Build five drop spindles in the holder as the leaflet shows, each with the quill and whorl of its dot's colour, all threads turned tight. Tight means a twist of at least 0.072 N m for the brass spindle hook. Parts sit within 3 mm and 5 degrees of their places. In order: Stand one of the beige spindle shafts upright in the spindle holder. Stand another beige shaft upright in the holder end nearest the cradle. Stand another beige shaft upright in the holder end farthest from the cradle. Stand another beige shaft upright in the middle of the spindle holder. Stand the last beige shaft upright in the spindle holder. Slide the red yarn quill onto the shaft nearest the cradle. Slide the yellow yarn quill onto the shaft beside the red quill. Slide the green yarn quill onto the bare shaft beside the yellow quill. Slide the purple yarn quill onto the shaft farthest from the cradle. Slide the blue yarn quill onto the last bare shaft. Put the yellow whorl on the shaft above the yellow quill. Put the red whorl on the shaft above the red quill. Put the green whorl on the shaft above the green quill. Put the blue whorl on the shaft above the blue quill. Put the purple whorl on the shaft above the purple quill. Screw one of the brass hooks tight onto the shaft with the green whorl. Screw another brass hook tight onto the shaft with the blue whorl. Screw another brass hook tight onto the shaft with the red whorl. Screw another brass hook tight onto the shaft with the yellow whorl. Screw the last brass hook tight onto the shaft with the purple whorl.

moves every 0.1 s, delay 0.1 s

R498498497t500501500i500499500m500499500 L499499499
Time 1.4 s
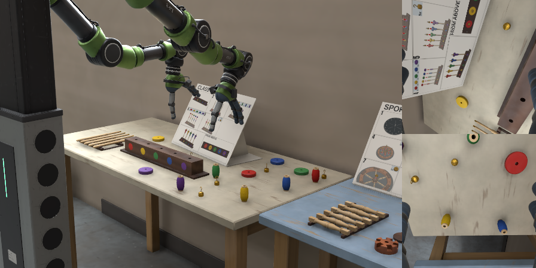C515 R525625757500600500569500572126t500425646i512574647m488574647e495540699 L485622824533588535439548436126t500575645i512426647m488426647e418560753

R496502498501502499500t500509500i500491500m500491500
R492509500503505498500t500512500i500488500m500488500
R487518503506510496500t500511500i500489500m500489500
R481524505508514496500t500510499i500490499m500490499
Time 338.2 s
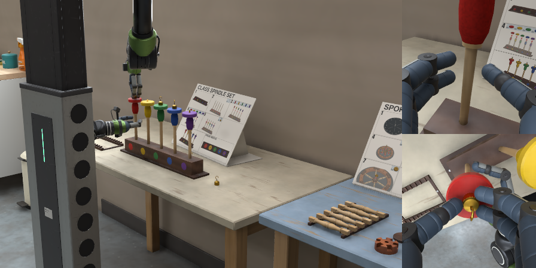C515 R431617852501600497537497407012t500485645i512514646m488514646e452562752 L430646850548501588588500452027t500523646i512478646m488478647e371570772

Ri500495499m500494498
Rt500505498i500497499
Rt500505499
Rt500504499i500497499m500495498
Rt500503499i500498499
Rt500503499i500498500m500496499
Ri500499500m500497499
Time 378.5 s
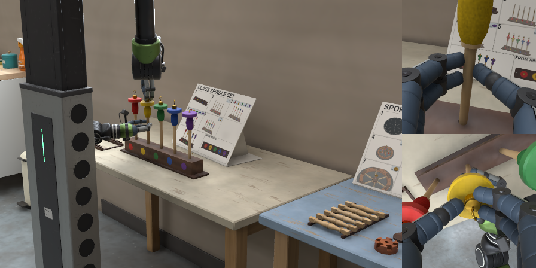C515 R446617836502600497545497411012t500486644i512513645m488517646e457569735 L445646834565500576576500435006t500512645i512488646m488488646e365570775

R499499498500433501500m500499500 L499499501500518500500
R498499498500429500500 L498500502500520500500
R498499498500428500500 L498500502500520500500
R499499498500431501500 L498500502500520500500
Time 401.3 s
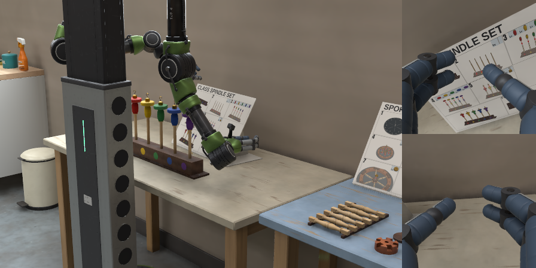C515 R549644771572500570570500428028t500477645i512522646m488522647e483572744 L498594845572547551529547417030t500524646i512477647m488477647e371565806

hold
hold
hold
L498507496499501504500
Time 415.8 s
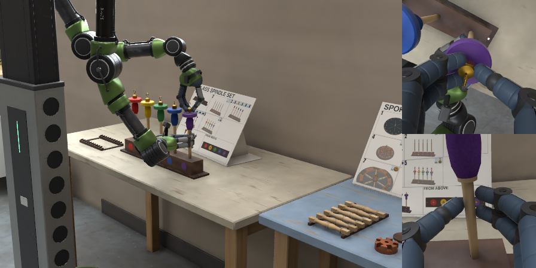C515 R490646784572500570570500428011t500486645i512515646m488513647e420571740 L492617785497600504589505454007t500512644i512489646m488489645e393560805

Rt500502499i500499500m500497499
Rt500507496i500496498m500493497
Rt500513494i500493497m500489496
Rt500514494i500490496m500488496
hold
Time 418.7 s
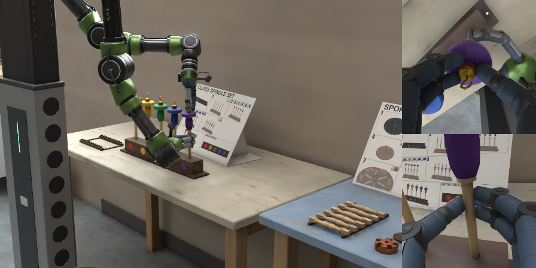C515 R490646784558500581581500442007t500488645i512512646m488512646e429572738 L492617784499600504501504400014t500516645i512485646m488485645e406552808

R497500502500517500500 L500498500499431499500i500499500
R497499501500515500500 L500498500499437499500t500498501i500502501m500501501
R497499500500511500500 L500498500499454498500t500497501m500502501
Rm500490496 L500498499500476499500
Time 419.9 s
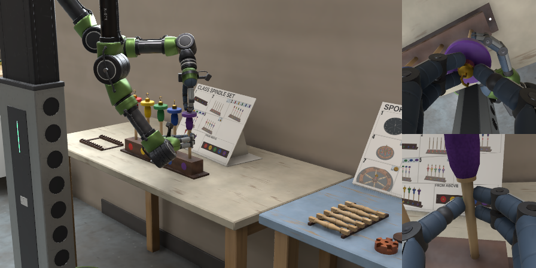C515 R490646784560500580580500440007t500488645i512512646m488512646e428572739 L492616784500600504508504400008t500513644i512488646m488487646e404553808

R500499499500483500500 L496498501499569500500
R500499499500485500500 L496498501499563501500t500493497i500506498m500506498
R500499499500489500500 L497498500500546501500t500498499i500502499m500502499
Lt500501500i500499500m500499500
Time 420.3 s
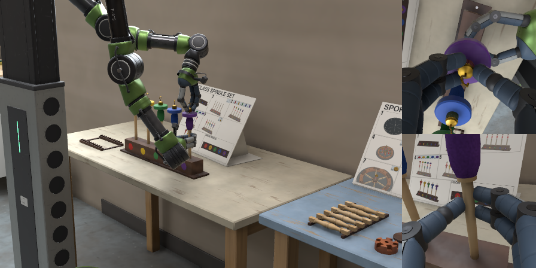C515 R491646784543500590590500457007t500488645i512512646m488512646e440571736 L491617785503600502432503427007t500512644i512488645m488487645e417541805

R498499500500502500500 L498498500500493500500t500502500i500498500m500498500
R497499501500508500500 L498498500500465500500
R496499502500513500500 L498499501500444500500
R496499502500516500500 L499499500500433500500
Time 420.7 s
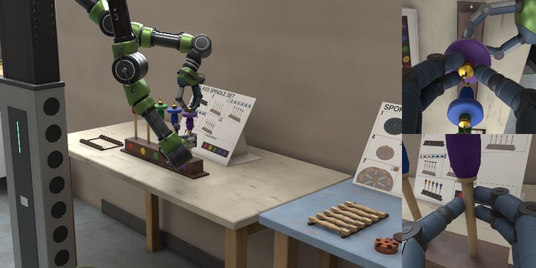C515 R491646783542500591591500458007t500488645i512512646m488512646e441571736 L491616784502600502428503431012t500515644i512486646m488485645e418540805

R496499501500517500500 L500499499500429500500
R497499500500517500500 L500499499500427500500
R497500501500517499500 L500499499500427500500
R497500501500517499500 L500499499500428499500
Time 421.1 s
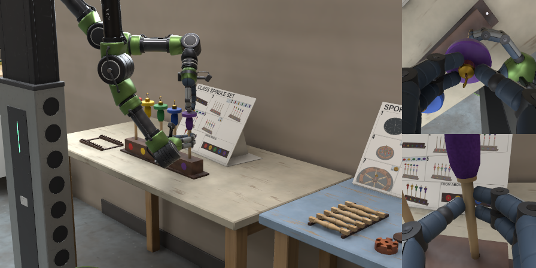C515 R490646784558500581581500442007t500488645i512512646m488512646e429572739 L492616785500600504501504400012t500515644i512486645m488484645e406552808

R496500501500517500500 L500499500499431499500t500499500m500501500
R497499501500515500500 L500499500499437498500t500500502i500498501m500501501
R497499501500511500500 L500499500500454498500t500504502m500502501
L500499499500476499500t500502501m500498501
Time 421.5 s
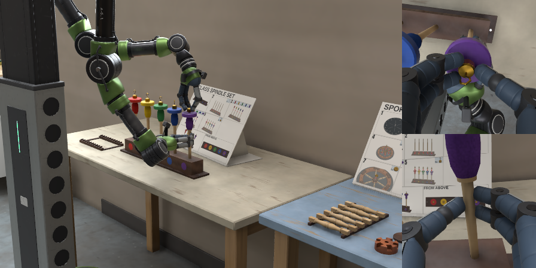C515 R490646784573500568568500427007t500488645i512512646m488512646e419571740 L492616785497600502575504434012t500515644i512486646m488485646e395559807

R499500500500498500500 L499500499500508500500t500496498i500504499m500503499
R500500499500492500500 L498500499500535500500t500490496i500508497m500507497
R501500499500487500500 L497500499500556500500t500487494i500511496m500510496
R500499499500484500500 L497500499500566500500t500490496
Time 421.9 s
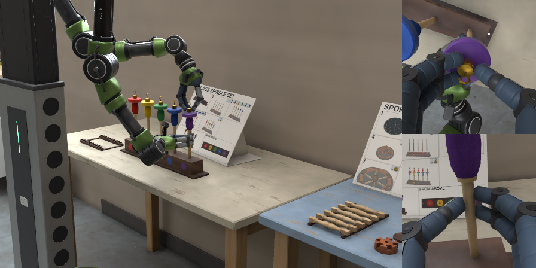C515 R490646784574500567567500426007t500488645i512512646m488512646e418571740 L492616784497600502578503438010t500513644i512486646m488486646e394559806

R501499498500483500500 L497499499499571500500
R501499498500483500500 L497499499499573500500m500507498
R501499498500483500500 L497499499499573500500
R501499498500483500500 L497499500499573500500
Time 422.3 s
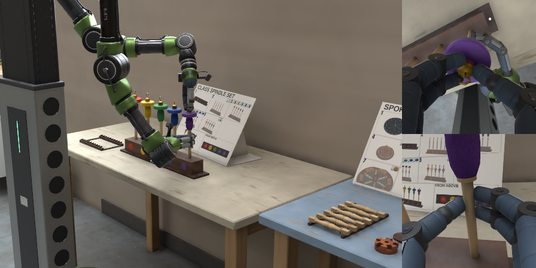C515 R490646784560500580580500440007t500488645i512512646m488512646e428572739 L491617784500600504508504400007t500512643i512488645m488487645e404553808

R500499498500483500500 L497499501499569500500
R500499499500485500500 L496498501500563501500t500493498i500506498m500505498
R499499499500489500500 L496498501500546501500t500498499i500502499m500502499
R499499500 L497498500500528501500t500501500i500499500m500499500
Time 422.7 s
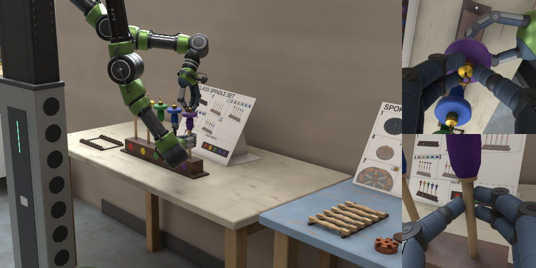C515 R491646783543500590590500457007t500488645i512512646m488512646e440571736 L491617784503600502432503427007t500512643i512488645m488487645e417541805

R498499500500497500500 Lt500501500i500498500m500498500
Li500499500
hold
hold
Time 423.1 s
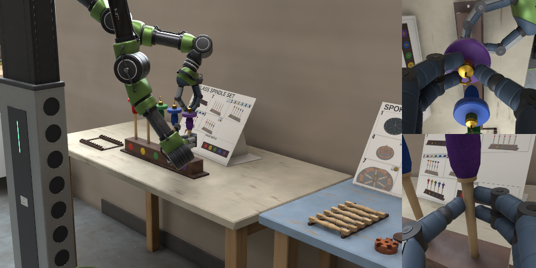C515 R491646783538500593593500462007t500488645i512512646m488512646e444571735 L491616784502600501416502446011t500514644i512486646m488485646e422536804

Lt500500499
Lm500501500
L498499500
R498499500500502500500i500490495 L498499500500490500500
R498499501500507500500 L498500500501472499500t500499500
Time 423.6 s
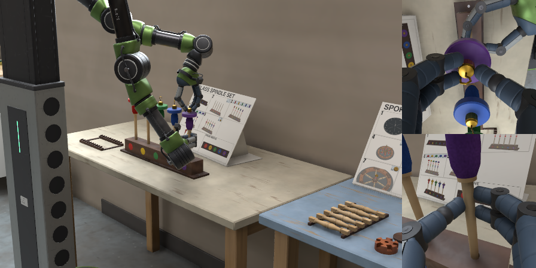C515 R491646783538500593593500462007t500488645i512512646m488512646e444570735 L491616784502600501416502446012t500514643i512486646m488485646e422536804

R497499501500512500500 L499500500501452499500
R496499501500515500500 L499500499501438499500
R496499501500516500500 L499499499500431500500t500499500
R496499501500517500500 L499499499499428500500
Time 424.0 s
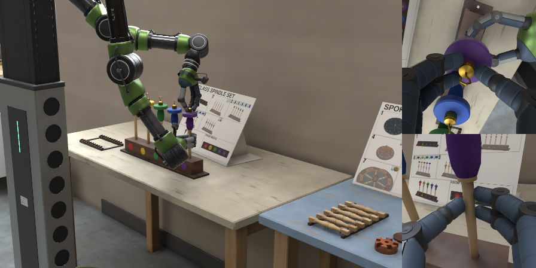C515 R491646784548500588588500452007t500489645i512512646m488512646e436572737 L491617784502600504449504414012t500514643i512486646m488485646e414544806

R497499501500517499500 L500499500499427500500
R497500501500518499500 L500499500499427499500
R497500501500517499500 L500499500500429499500t500498500
R497499501500516500500 L500499500500433499500m500501499
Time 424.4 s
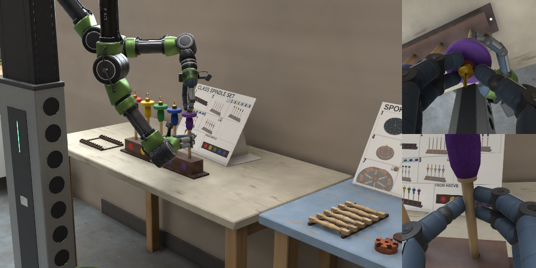C515 R490646784564500577577500436007t500489645i512512645m488512646e425572739 L492616785498600504533504406012t500514643i512486646m488485646e401555808

R498499501500513500500 L500499500500445499500t500502501i500499500m500501500
R498499500501509500500 L500499500499464499500t500498499i500503499m500504499
R499500499501502500500 L499499499500492499500t500493497i500507498m500508498
R499500499500495500500 L498500499500522500500t500494498i500506499m500506498
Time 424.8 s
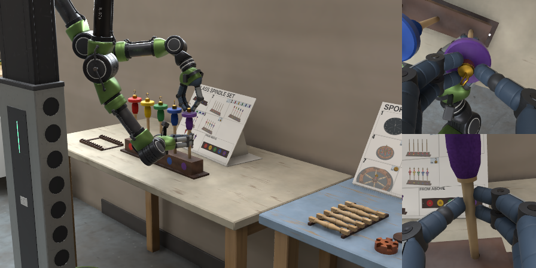C515 R490646784576500565565500424007t500489645i512512645m488512646e417571740 L492616785497600502585504448012t500514644i512486645m488485646e393560806

R500499499500489500500 L497500499500546500500t500497499i500503499
R501499499500486500500 L497500499500562500500t500496499
R501500499500484500500 L497499499499569500500t500494498i500504499m500506498
R501499498500483500500 L497499499499572500500t500493497i500505498
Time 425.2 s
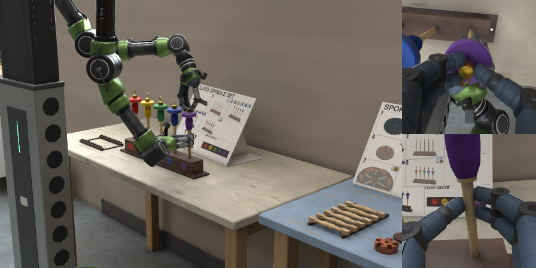C515 R490646784569500572572500431006t500489645i512512645m488512646e421571740 L492617785498600504558504419008t500513643i512488645m488486646e397558807

R501499498500483500500 L497499499499573500500t500492497i500506498m500508497
R501499498500483500500 L497499500499573500500
R501499498500483500500 L497499500499571500500t500491497i500506498m500509497
R501499498500484500500 L497499501500568501500
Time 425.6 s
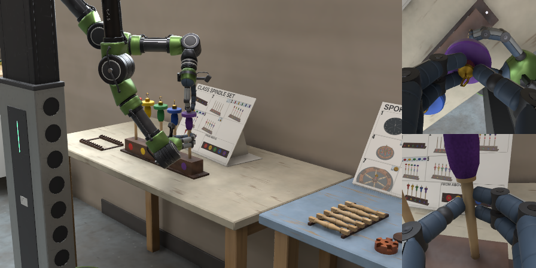C515 R490646784554500584584500446007t500488645i512512645m488512646e432572738 L491617784501600504475504403007t500513643i512489645m488487645e409549807

R500499499500487500500t500513494i500491497m500490497 L496499500500555501500t500495498i500503499m500504499
R500499499500491500500 L497498500500536501500t500500499i500499500m500499500
R499499500500497499500 L497499500500508500500t500502500i500498500m500498500
R498499500500505499500 L498499500500478500500
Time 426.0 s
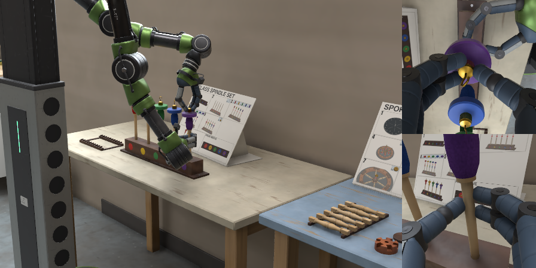C515 R491646783540500592592500460007t500488645i512512645m488512647e443571735 L491617784503600502419503441008t500513643i512488645m488486646e420537804

R496499501500511500500 L498500500500454500500
R496499501500515500500 L500499500500438500500
R496499501500516500500 L500499499500430499500
R497499501500517500500 L500499499500427499500t500499500i500501500
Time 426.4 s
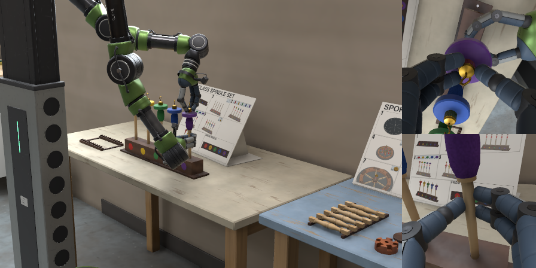C515 R490646784547500588588500453007t500489645i512512646m488512647e436571737 L491617785501600504449504414012t500515644i512487645m488485646e414544806

R497499501500517500500 L500499499499427499500
R497499501500518500500 L501498499499427499500
R497499501500517500500 L501498500499429499500
R497499501500516500500 L501499500500432499500t500499499
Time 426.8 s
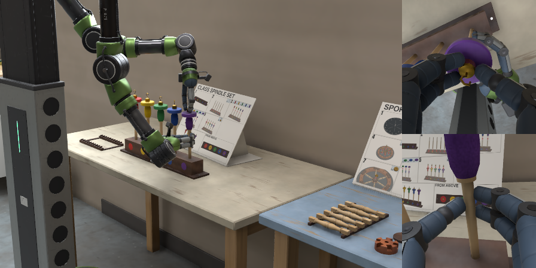C515 R490646784564500577577500436007t500489645i512512646m488512647e424572740 L491617785498600504533505406012t500515644i512487645m488485646e401555808

R498500501500513499500 L501499500500445498500t500503501i500498501m500499501
R498500500501509499500 L501499500500463498500t500498500i500502500m500503500
R499500500501502500500m500489496 L500499499500492498500t500493498i500506498m500507498
R499499499500495500500 L498500499500522499500t500490496i500508497m500509497
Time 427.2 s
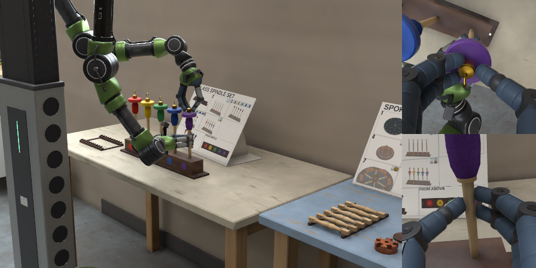C515 R490646784576500565565499424007t500489645i512513646m488512647e417571740 L492616785496600501585504448013t500516644i512487646m488484646e394560806

R500499499500489500500 L498500499500547500500t500494498i500504499m500506498
R501499499500485500500 L497499499500562500500i500503499m500506498
R501500499500484500500 L498499499500569500500t500494498i500504499m500507498
R501499498500483500500 L497499499499572500500t500493497i500505498m500508497
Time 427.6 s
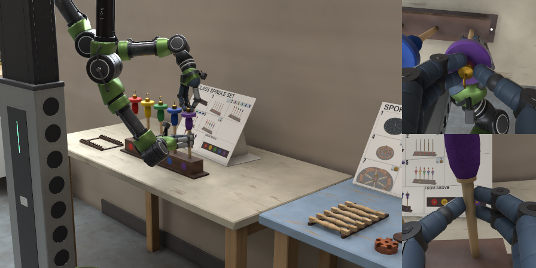C515 R490646784569500572572500431007t500489645i512512646m488512647e421571740 L492617785497600503558504418008t500513643i512489645m488486646e397558807

R501499498500483500500 L497499499499573500500t500491497i500506498m500508497
R501499498500482500500 L497499499499573500500i500506498m500509497
R501499498500483500500 L497499500499571500500t500490497
R501499498500484500500 L496499501500568501500i500507498
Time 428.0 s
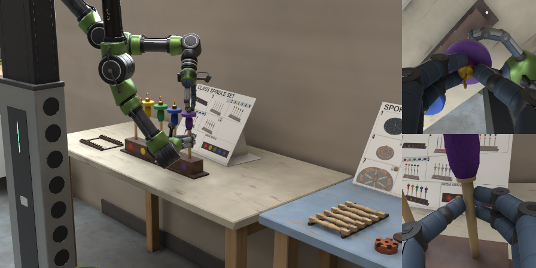C515 R490646784554500584584500446007t500489645i512512646m488512647e432572738 L491617784501600504475504403007t500513644i512490645m488487646e409549807

R501499499500487500500 L496499501500555501500t500495498i500503499m500505498
R500499499500491500500 L496498500500536501500t500500499i500500499m500499500
L497498500499518500500t500502500i500499500m500498500
L497499500500507500500t500502500i500498500
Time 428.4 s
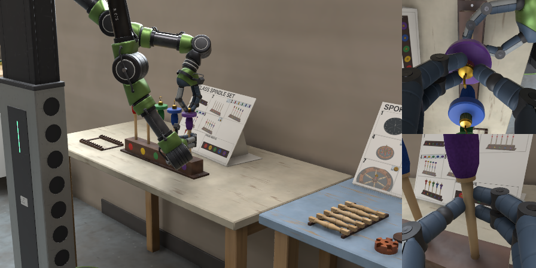C515 R491646783539500592592500461007t500488645i512512646m488512647e443571735 L491617784503600502419504441008t500513644i512489645m488486646e420537804

hold
hold
L499499500
Lt500499500
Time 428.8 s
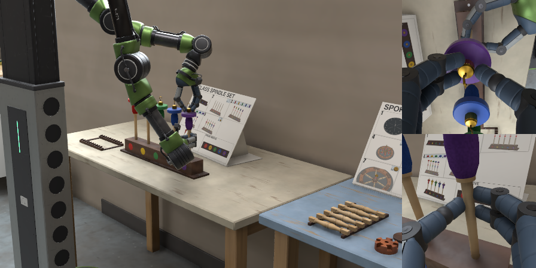C515 R491646783538500592592500462007t500488645i512512646m488512647e445570735 L490617785503600502416503446012t500515644i512487645m488484646e421536803

R499499500500502500500 L500499500500490500500i500501500
R498499501500506500500 L500499500500471500500i500501499
R497499501500511500500 L499499500500451500500
R496499501500515500500 L499499500499437499500i500501499
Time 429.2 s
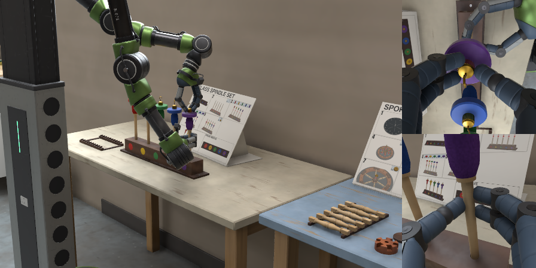C515 R491646783540500592592500460007t500488645i512512646m488512647e443571735 L491617784502600503423503437011t500514644i512487645m488484646e420538804

R496499501500517499500 L499499499499430499500
R496499501500517499500t500512495m500489495 L500499499499427499500
R497499501500517500500 L500499499499427499500t500499499
R498499501500517500500 L501499500500427499500
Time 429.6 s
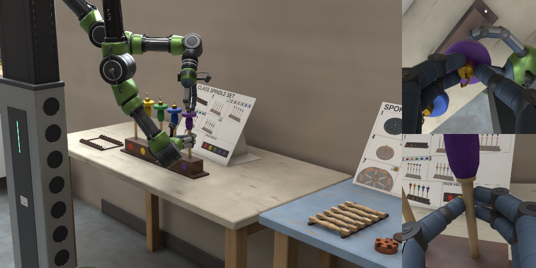C515 R490646784556500583583500444007t500488645i512512646m488512647e430572738 L491617785500600504490504401011t500514644i512488645m488484646e407551807

R498499501500517500500 L501499500500429499500
R498499501500516500500 L501498500500432499500
R497499501500513500500 L501498500499445498500t500504502i500497502m500499501
R498500500500509500500 L501499500500464498500t500499500i500500501m500503499
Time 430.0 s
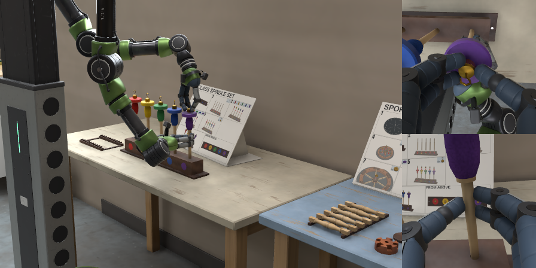C515 R490646784571500570570500429007t500488645i512512646m488512647e420571740 L492617785496600503569505427011t500514643i512488645m488484646e396559807

R499500500500502499500 L500499499500492499500t500493498i500504499m500507498
R500500499500495500500 L498500499501522500500t500489496i500508497m500510496
R500499499500489500500 L498500499500546500500t500493498i500506498m500507498
R501499499500485500500 L498500499500562500500t500495498
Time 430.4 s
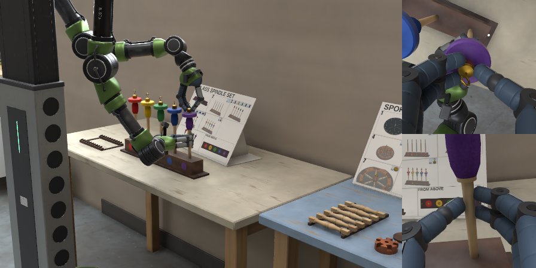C515 R490646784575500566566499425007t500488645i512512646m488512647e418571740 L492617784497600502582504443008t500513643i512488645m488486646e394560806

R501499499500484500500 L498499499499569499500i500504499
R501499498500483500500 L497499499499572499500t500493498i500505499m500507498
R501499498500483500500 L497499499499573500500t500492497i500506498m500508497
R500499498500482500500 L496499500499573500500t500491496i500507497m500509497
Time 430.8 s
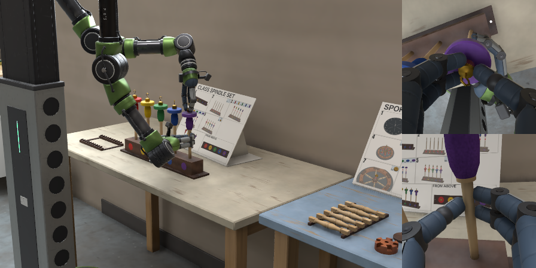C515 R490646784562500578578500438007t500488645i512512646m488512646e426572739 L492617784500600504519504402008t500513644i512489645m488487646e403554808

R501499498501483500500 L497499501500571501500
R501499498500484500500 L497499501500568501500t500490496i500507497m500509497
R500499499500487500500 L497498500500555501500t500495499i500504499m500505499
R499499499500491500500 L496498500499536501500t500500501i500500501m500499500
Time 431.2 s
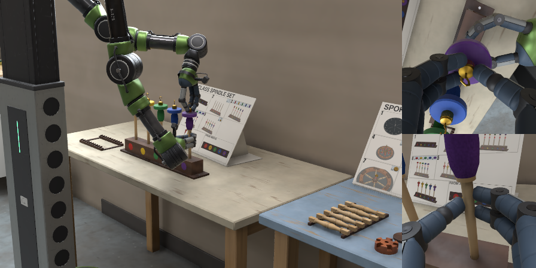C515 R491646784545500589589500455007t500488645i512512646m488512646e439571736 L491617785503600503438504421007t500513643i512489645m488487646e417542806

R498499500500498500500 L497499500500508500500t500501500i500498500m500498500
R497499500500505500500 L498499500500478500500t500501500
R496499501500511500500 L499500500500454500500t500501499
R496499501500515500500 L499499500500438499500
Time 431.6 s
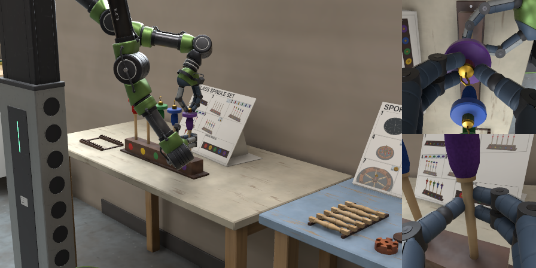C515 R491646783540500591591500460007t500488645i512512646m488512646e443571735 L491617784502600502423503436011t500514644i512487646m488485646e420538804

R496499501500516500500 L500499499500431499500
R497499501500517500500 L500499499500428499500
R497499501500517500500 L500499499499427500500
R497499501500517500500 L500499500499427500500
